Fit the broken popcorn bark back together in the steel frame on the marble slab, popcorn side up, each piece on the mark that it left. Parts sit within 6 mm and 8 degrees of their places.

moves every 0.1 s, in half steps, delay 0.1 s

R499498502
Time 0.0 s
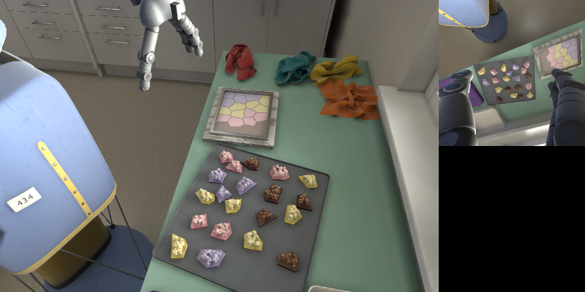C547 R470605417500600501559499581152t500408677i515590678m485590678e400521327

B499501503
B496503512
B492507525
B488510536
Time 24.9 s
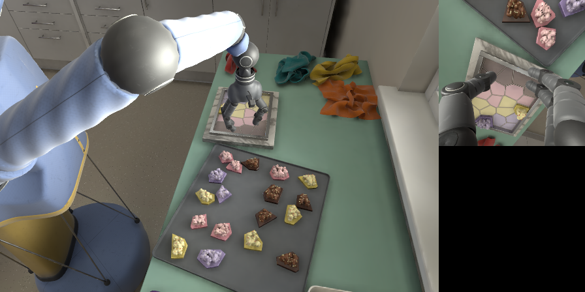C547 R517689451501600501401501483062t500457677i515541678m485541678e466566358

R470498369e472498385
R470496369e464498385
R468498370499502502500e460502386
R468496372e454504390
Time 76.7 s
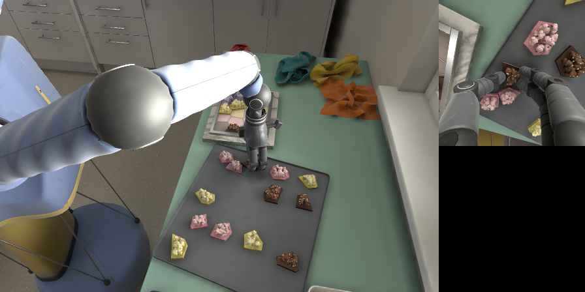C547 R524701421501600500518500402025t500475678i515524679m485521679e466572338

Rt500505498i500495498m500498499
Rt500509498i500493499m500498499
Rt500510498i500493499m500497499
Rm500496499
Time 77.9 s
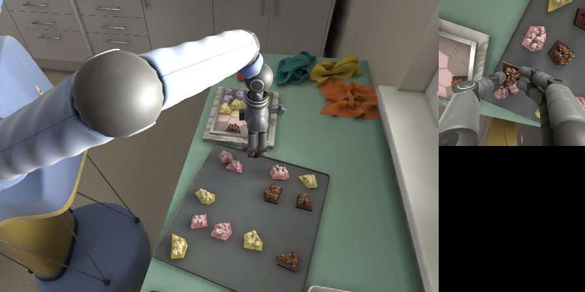C547 R525687425501600500500500400023t500476677i515523679m485520678e464567339

R511490563500574500500t500510497m500494498
R513496569500584500500e529532552
R513498571500588500500i500491497e529532559
R511498571500588500500e528534557
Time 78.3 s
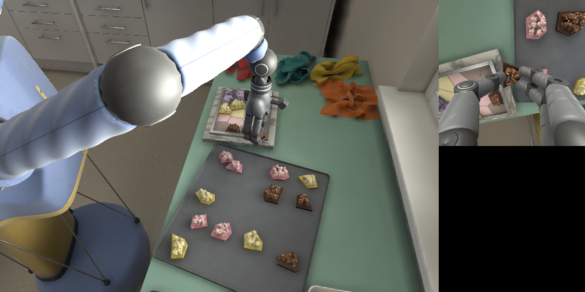C547 R528685439499600500444499417023t500476677i515523679m485520678e469571349

R512498573500588500500
R513498571500586498500e522532563
R512498567500584498500e503500571
R510496566500580498500e494486576
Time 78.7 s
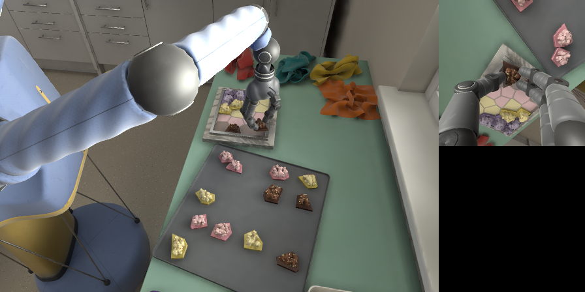C547 R532686454499600500404499471023t500477677i515523679m485520678e474578362

R510496555500568498500e497494563
R509504543502554500500e499500548
R505512528502536500500e501506531
R500516516500520498500
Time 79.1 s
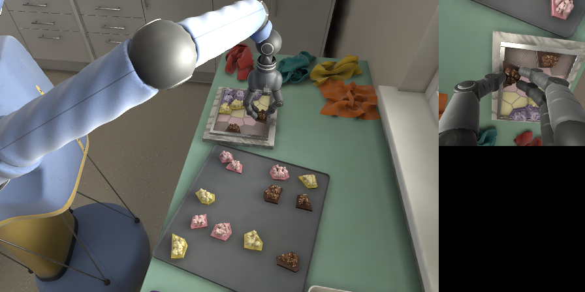C547 R535686465499600500402499518023t500477677i515523679m485520678e473575376

R500520508500510498500
R499520504
R498514500502500500500
R498506500
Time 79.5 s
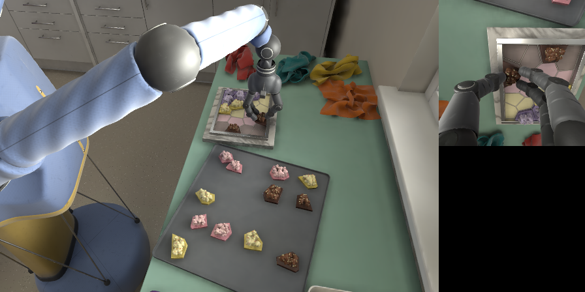C547 R535691467499600500403499524023t500477677i515523679m485520678e474578379

hold
hold
hold
R498504500498498500500
R498510500496498499500
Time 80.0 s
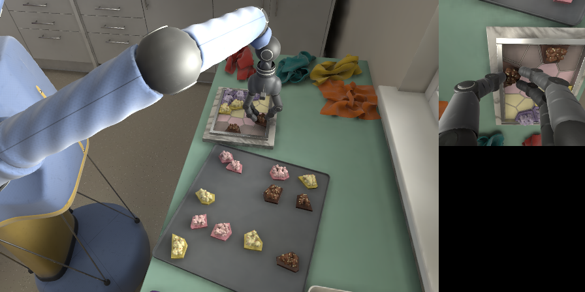C547 R535692467500600501403499524023t500477677i515523679m485520678e475579378

R498516500
R498518500498500500500
R498514500
R498508500t500508497i500493498m500495498
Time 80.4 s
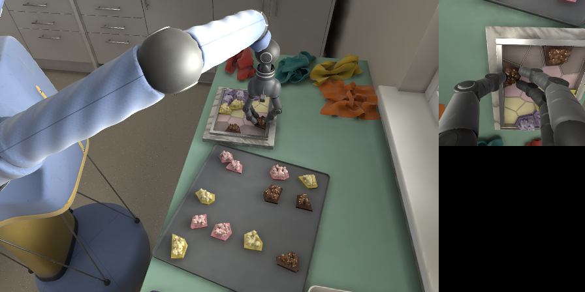C547 R535695467499600499403500523023t500477677i515523679m485520678e475580379

Rt500503499i500498499m500498499
R498496500t500499500i500501500m500501500
R498488500t500498500i500502500m500502500
R498480500t500497500i500503500m500503500
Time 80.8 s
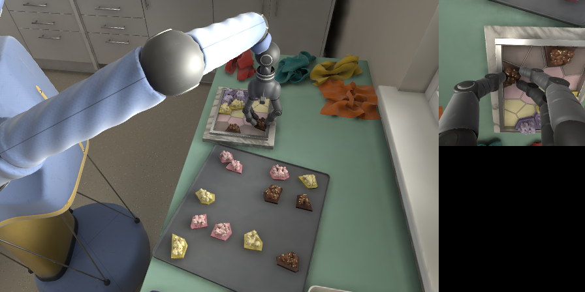C547 R535697466499600499403500523025t500476677i515524679m485521678e476581379

R500466498500498500500t500497500m500503500
R502458491500494500500t500497500i500503500m500504500
R508468473500486500500t500490499i500510499m500512500
R513484452500474500500t500490499m500512500
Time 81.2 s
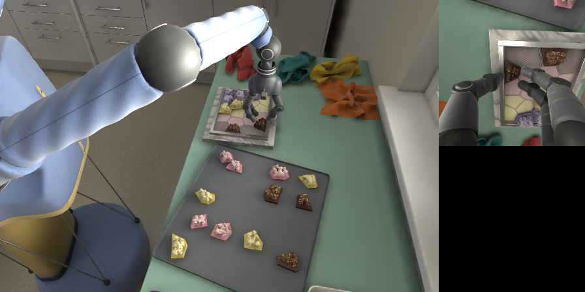C547 R536690465499600499402500521031t500472677i515527679m485524678e474577378

R523494424500460500500e491480455
R529496402500448500500e488476441
R536496386502440500500e488478433
R539498375500434500500
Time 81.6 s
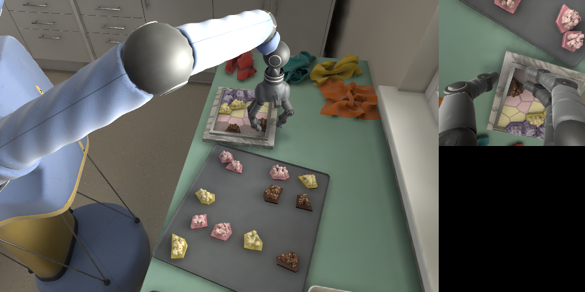C547 R541689449500600499400500492051t500462676i515536678m485536678e471572368

R540496371500432500500
R538496371500432500500
R539496373500432500500e479482449
R539496375500432500500e483488455
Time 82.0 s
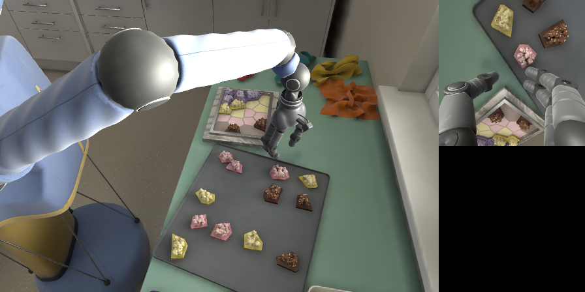C547 R549689420500600500417500444052t500462676i515537678m485536678e467567352

R537496382500438498500e497516439
R532502395500444498500e512546425
R526514415500456500500e519558434
R518522440500468500500e521558452
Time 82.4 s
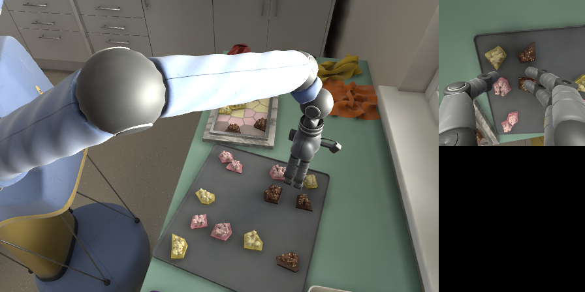C547 R557689394500600501453501412052t500462676i515537678m485536678e464569338

R509524469498480499500e520554466
R501522489498492499500e519546479
R500514498e515532492
R498506500
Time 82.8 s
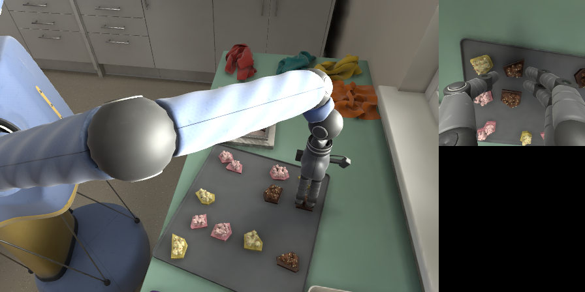C547 R560695384500600501468501405052t500462676i515537678m485536678e468579328

R498500500
hold
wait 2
R497496503
R497498503
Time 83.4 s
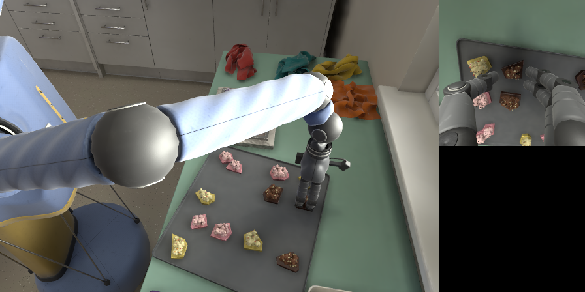C547 R560696384500600500468501405052t500462676i515537678m485536678e468581328

R500504502
R502510500
R500516500
R498520500
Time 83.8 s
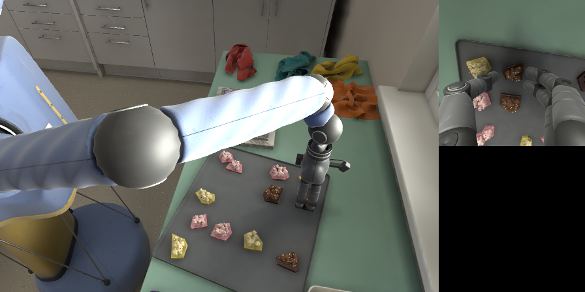C547 R561698384500600500468501405052t500462676i515537678m485536678e469581328

R497518503
R499510502t500504500i500496500m500495500
R498502500t500512500i500488500m500488500
Ri500488500m500488500
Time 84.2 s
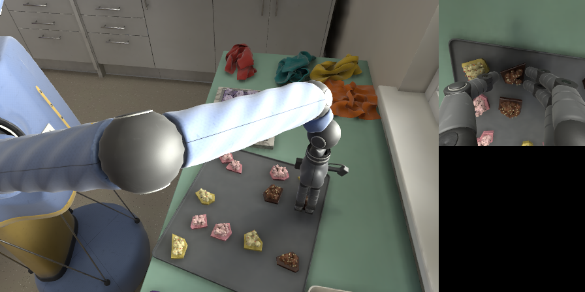C547 R561702384500600500468500405048t500464676i515535678m485534678e470584328

Rt500507500i500493500m500498500
Rt500501499i500500499m500499499
Rt500505498i500498498m500497498
Rt500507497i500496498m500494498
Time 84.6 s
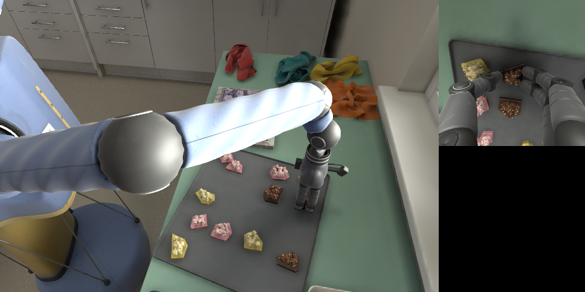C547 R561702384501600500468501405039t500469677i515530678m485530678e470584327

R499492502
R497484503t500508498i500493499m500493499
R497466505t500507498
R494448508500504500500
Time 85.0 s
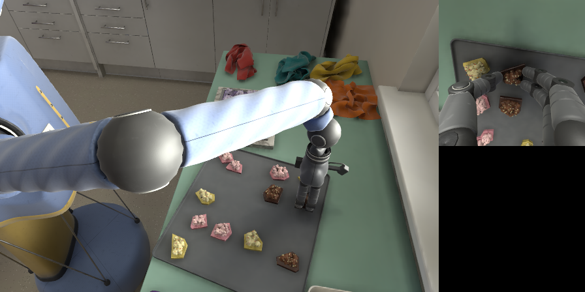C547 R560700384501600500468501405037t500470676i515530678m485529678e469583327

R489438521500514500500
R482438537500526500500
R473454558499542502500
R465472577499558502500
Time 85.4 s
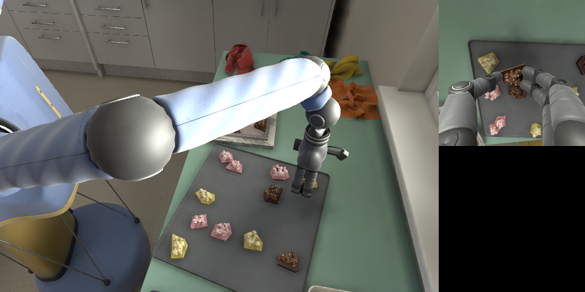C547 R558687390501600501454501411037t500470676i515529678m485529678e467578329

R460488590500568500500e519512535
R458494597500572500500e519516535
R455496602500576500500e522520540
R453498602500576502500e523524544
